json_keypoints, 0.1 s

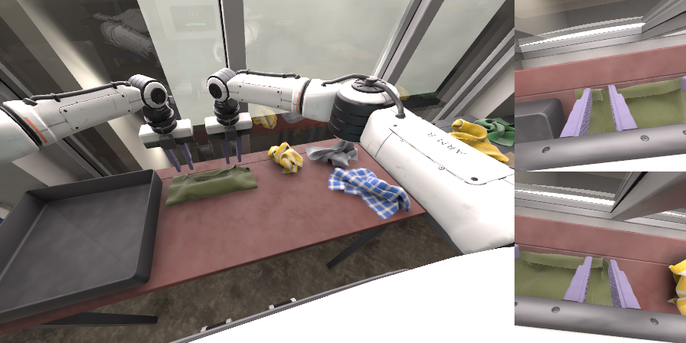R 593 -44 846, 5 1 -100, 0 -100 -1, 30. L 596 123 847, 5 0 -100, 0 -100 0, 30. Base. Head -14 49. Camera 146 -19 1278, 64 -16 -75, -25 -97 0
{"right": {"points": [587.2, -44.6, 966.0, 593.0, -18.8, 846.3, 592.9, -68.7, 845.9]}, "left": {"points": [590.4, 123.6, 967.0, 596.1, 98.5, 847.2, 596.0, 148.4, 847.1]}, "base": [0.0, 0.0, 0.000], "head": [-0.248, 0.851]}

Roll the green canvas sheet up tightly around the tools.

{"right": {"points": [585.3, -44.3, 968.5, 590.0, -18.8, 848.7, 591.7, -68.7, 848.5]}, "left": {"points": [587.7, 123.5, 969.5, 592.5, 98.2, 849.7, 594.2, 148.0, 849.6]}}
